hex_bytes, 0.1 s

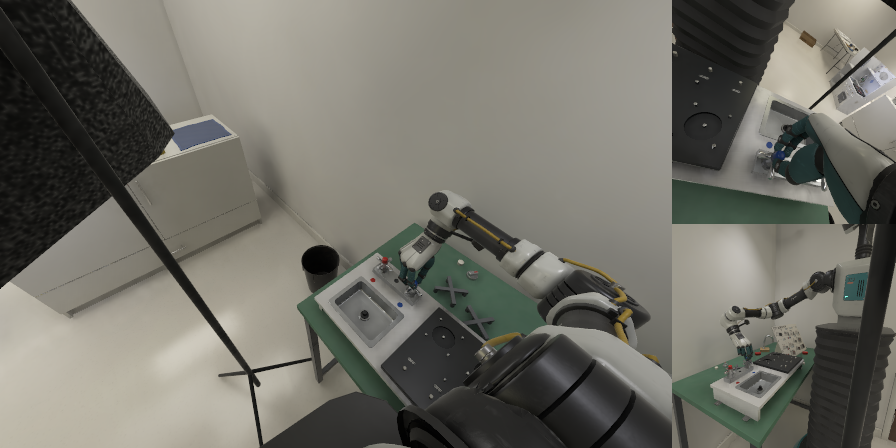R 218 621 412, 6 99 -10, -89 1 -46, 9, tips 17 35 124, 25 59 125, 6 58 125, -10 43 56, -22 41 51. Base. Head -30 44. Camera 1568, 0 70 72, 100 0 0

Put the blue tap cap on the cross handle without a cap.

8018017F9800800800EC18007CB807807827807800820807800800800800800800800800800800800
